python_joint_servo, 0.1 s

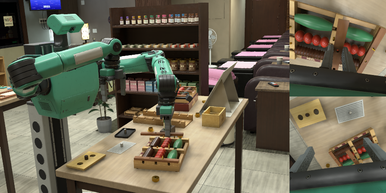R joints 109 35 -86 111 -70 98 -102, 489 -111 271, 0 0 -100, 0 100 0, 110. L joints 99 2 -104 57 105 -84 -102, 708 -38 119, 0 0 -100, 42 -91 0, 19. Torso joints 570. Base. Camera 1423 -1167 608, -57 78 -24, 81 58 -5
right.servo_j([1.909, 0.611, -1.504, 1.938, -1.218, 1.711, -1.779])
right.gripper.move(0.110)
left.servo_j([1.727, 0.039, -1.814, 0.999, 1.828, -1.459, -1.780])
left.gripper.move(0.019)
torso.move(0.570)
base.move(0.000, 0.000, 0.000)

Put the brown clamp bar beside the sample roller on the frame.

left.servo_j([1.682, 0.032, -1.824, 0.994, 1.794, -1.419, -1.853])
left.gripper.move(0.000)
